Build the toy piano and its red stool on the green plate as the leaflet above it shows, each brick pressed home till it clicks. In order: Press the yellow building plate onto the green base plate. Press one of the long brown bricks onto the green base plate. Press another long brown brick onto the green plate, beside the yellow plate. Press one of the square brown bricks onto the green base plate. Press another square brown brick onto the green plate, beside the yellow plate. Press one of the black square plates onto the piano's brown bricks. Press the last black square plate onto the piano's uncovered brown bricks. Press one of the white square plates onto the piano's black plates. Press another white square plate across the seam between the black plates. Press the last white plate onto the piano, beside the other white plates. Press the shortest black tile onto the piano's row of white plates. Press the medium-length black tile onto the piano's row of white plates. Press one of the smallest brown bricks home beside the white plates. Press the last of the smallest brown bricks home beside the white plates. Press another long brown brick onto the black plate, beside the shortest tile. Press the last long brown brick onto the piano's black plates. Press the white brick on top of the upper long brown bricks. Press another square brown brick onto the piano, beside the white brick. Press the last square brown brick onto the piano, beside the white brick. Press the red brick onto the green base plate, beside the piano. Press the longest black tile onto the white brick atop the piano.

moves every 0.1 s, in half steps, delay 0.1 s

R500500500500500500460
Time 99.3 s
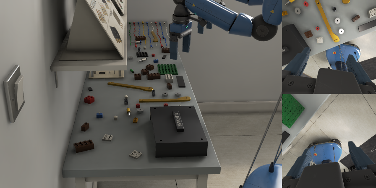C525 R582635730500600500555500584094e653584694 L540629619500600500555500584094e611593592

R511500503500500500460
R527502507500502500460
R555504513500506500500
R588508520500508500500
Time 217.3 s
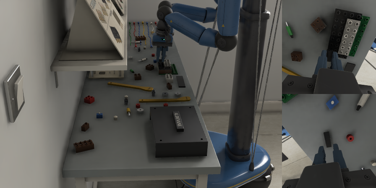C525 R534672763500600500403500526023e613621769 L527665703494600501600506504015e593625656

L520510509
L506510503
hold
hold
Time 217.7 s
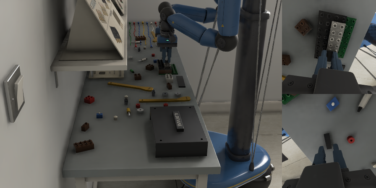C525 R534673763500600500403500526023e613621769 L533668705499600500600501504015e594625655

hold
R499502493500506500500 L501508499499500499500
R497508486500512500500 L501516499
R497522489 L500512500
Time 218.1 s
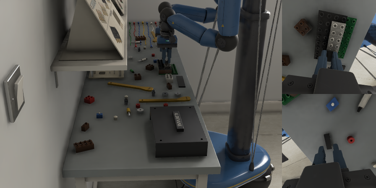C525 R533673762500600500404500528023e613621769 L533669705500600500600500504015e594625655

R500532497
R501530501
R500522500
R500512500
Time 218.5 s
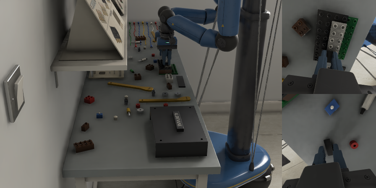C525 R533679761500600500405500531023e613621770 L533670705500600499600500504015e594625655

hold
hold
hold
R500500500500502500478 L500506500
L500510500500498500500
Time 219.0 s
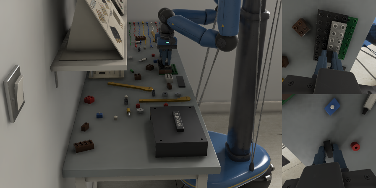C525 R533681761500600500405500531023e613621770 L533670705500600499600500504015e594625655

hold
hold
hold
hold
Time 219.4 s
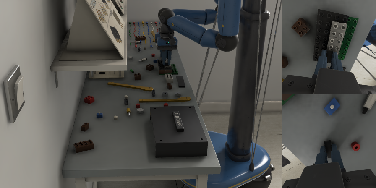C525 R533681761500600500405500532015e613621770 L533671705500600499600500505015e594625655

hold
L500502500
L500500500500500500510
L500498500500500500508
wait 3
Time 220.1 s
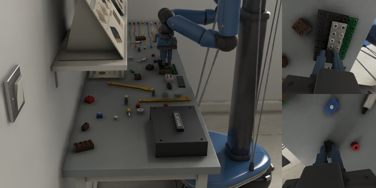C525 R533681761500600500405500532015e613621770 L533671705500600499600500505023e594625655

L500492500
L497488500
L484490498
L473498498
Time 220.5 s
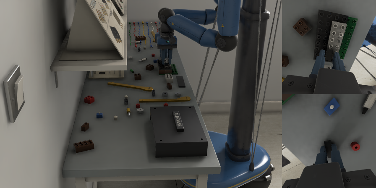C525 R533681761500600500405500532015e613621770 L532669705500600500600500505023e593625656

L480506500
L493510501
L500512500
L501512499
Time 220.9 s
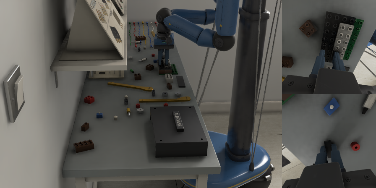C525 R533681761500600500405500532015e613621770 L529670705500600499600500505023e591625658

hold
hold
L501510499500500500500
hold
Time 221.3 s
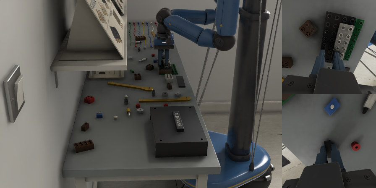C525 R533681761500600500405500532015e613621770 L529670705500600500600500505023e591625658

R499496499500498500500 L501508499
R499480496500496500500 L501500499
R499464490500494500500 L500490497
R499450462500486500500 L502486484500498500500
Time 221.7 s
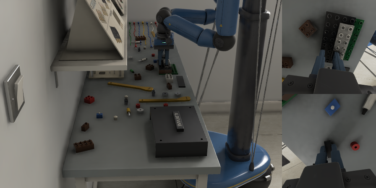C525 R533679760500600500405500530015e613621770 L529670705500600500600500505023e591625658

R499446428500478500500 L505486462500494500500
R498460398500474500500 L508492425500490500500
R498476378499472499500 L509500395500488500500
R498488376499472499500 L511508380500486500500
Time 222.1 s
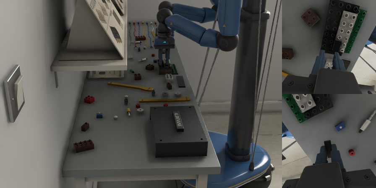C525 R533669746499600501401499516015e606622775 L529668696501600500600499509023e596625655

R498494381499474499500 L511514374499486501500
R499498411499482499500 L511516377499486501500
R499500445499490499500 L511518388499486501500
R500504475499494499500 L509514418497490500500
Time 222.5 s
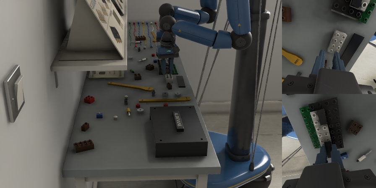C525 R532667722500600501400500498015e592624772 L531670669500600501598499520023e609623656

R500508492 L506510446497494500500
R499508499 L502506473
L500502492
hold
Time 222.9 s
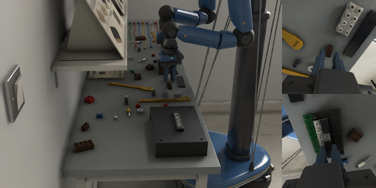C525 R532668719500600500400500495015e590625771 L533673656500600501597500525023e612622660

hold
R501506501 L501512501
R501514501 L501524501
R501512501 L501524501
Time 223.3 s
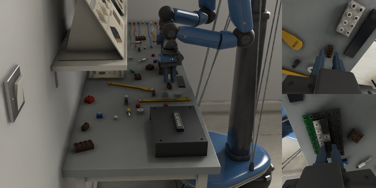C525 R532669719500600500400500495015e590625771 L533674656500600500597500525023e612622660

L500516500
L500508500
hold
L500500500
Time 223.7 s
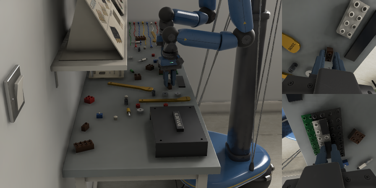C525 R532670719500600500400500495015e590625772 L533678656500600500597500525023e613622660

hold
L500500500500500500477
R500506500
R500510500
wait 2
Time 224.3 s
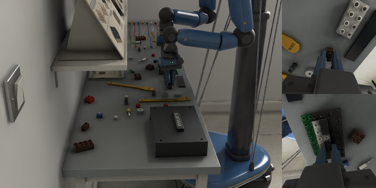C525 R532671719500600500400500495015e590625772 L533678656500600500597500525015e613622660

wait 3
R500502500
R500498500500500500510
R500498500500500500508
hold
hold
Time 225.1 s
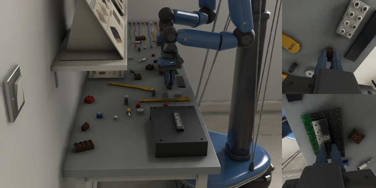C525 R532671719500600500400500495015e590625772 L533678656500600500597500525015e613622660

hold
hold
R500498500
R500492500
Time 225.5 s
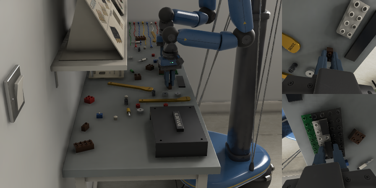C525 R532670719500600500400500495023e590625772 L533678656500600500597500525015e613622660

R497488500
R484492498
R473498498
R480504500
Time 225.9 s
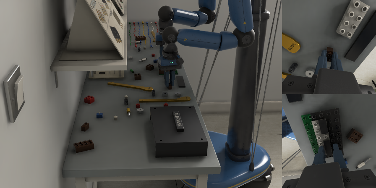C525 R531669719500600500400500495023e589625771 L533678656500600500597500525015e613622660

R493510501
R500514500
R500514500
hold
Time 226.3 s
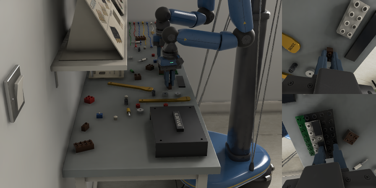C525 R528670719500600500400500495023e588625769 L533678656500600500597500525015e613622660

R500512500
hold
hold
R500502500 L499482501500492500500
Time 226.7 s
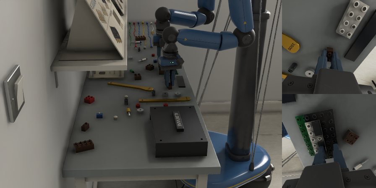C525 R528670719501600500400501495023e588625769 L533678656500600500597500525015e613622660

R500490503 L500464508499480501500
R498484521499500501500 L500448531500460500500
R495486544499500501516 L502442557500440500500
R492494575 L505452576500428500500
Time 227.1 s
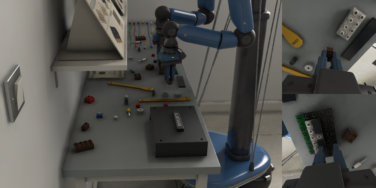C525 R528668720500600500400500495023e589625770 L533671659500600499591501540015e613622659

R489502598 L504468586501424501500
R491506588 L502482591503424500500
R494508562 L504494592503424500500
R494506534 L505502591503424500500
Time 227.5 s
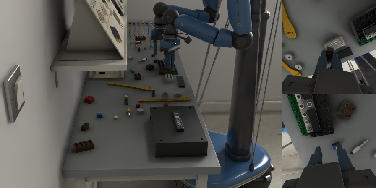C525 R526668738500600499400500495039e597624772 L534663677499600499556502583015e608623653

R498502513 L505506588504424499500
R500500503 L504508572504436499500
R500500500 L501508550501456499500
L501508527501476499500
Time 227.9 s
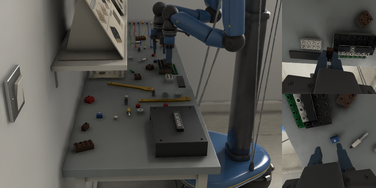C525 R526669743500600500400500495039e599624772 L535664695499600499505501600015e599624652

L501510510
L501508501
hold
hold
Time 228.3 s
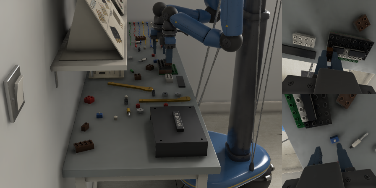C525 R526669743500600500400500495039e599624772 L535665699500600500494500600015e598624653

L500502500
L500506500
L500512497500502500500
L501514499
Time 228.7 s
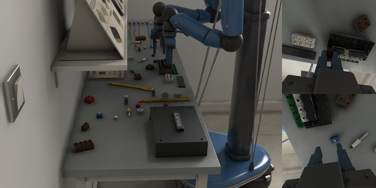C525 R526669743500600500400500495039e599624772 L535666699500600500495500600015e598624653

L500514500
L499510501
hold
hold
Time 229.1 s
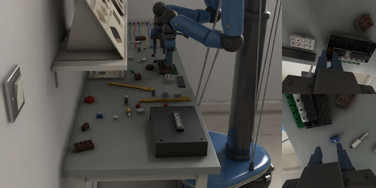C525 R526669743500600500400500495039e599624772 L535669698500600500495500600015e599624652

L500502503
L501504504
L500510503
L500512500
L500510500
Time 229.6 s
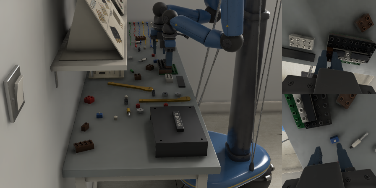C525 R526669743500600500400500495039e599624772 L535669699500600500495500600015e598624652

hold
hold
R494492500500510503500 L500504500500500500510
R486484500497524506500 L500500500500500500508
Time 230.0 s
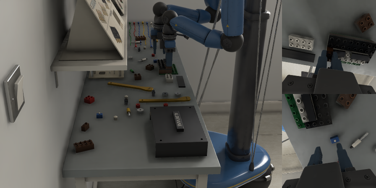C525 R526669743500600500400500495039e599624772 L535670699500600500495500600015e598624652

R477470500494542511500
R470458498491558517500
R466452497486568520500
R465450498483572520500 L500498500
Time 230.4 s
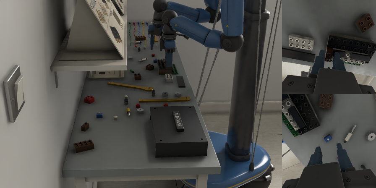C525 R521663743491600497404492526039e599624772 L535670699500600500495500600024e598624652

R462450498479572518500
R462450498476572515500 L497496500
R462450498473572515500 L490484496500500503500
R462450498470570515500 L479466490500500508500
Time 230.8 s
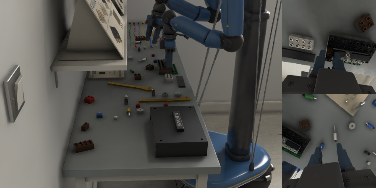C525 R513652742474596491434489574039e599624771 L535669699500600500495500600023e598624652

R465450498469566514500 L458446471501500516500
R467454498470560513500 L437430450503500523509
R476468498476544510500 L426426436501500527500
R484480498483526506500 L420426430498500530500
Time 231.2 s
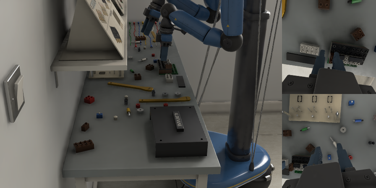C525 R505641742458590487479504598039e597624770 L526658693489599502495498600023e598624654

R494490500491512503500 L417426427498500530500
L416428426500500531500
R500500500 L419432426500500531500
L426438433500500528500
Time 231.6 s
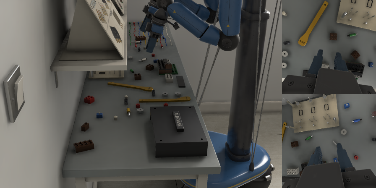C525 R503638742454588486491512599039e598624770 L508642677467594502496496600032e595625658

L444454449498500521500
L465472467498500513500
L483486486499500507500
hold
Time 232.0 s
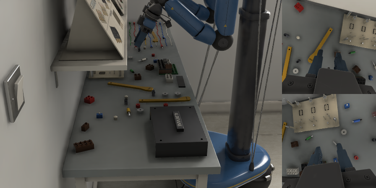C525 R503638742454588486491511599039e598624770 L496632666453588503497495600032e589625659

L500498500
hold
hold
B500504501
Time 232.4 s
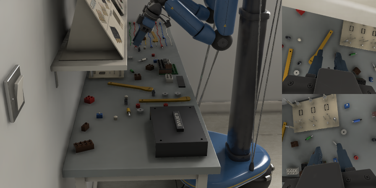C525 R503638742454588486491511599039e598624770 L495631665452588502497496600032e589625659

B501510502
B502518503
B502525505
B503531507
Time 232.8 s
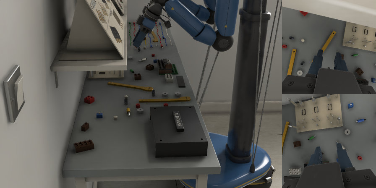C525 R502638736454588485490512599039e597624766 L495631660452588501496496600032e589625655

L500502494 B503537508
B504543509
B504548510
B504552511
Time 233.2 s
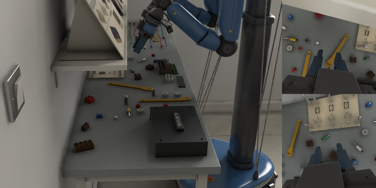C525 R501638716455588484487511599039e595624750 L495631639452588500494496600032e589625638

B504556512
B505559512
B505561512
B505563513
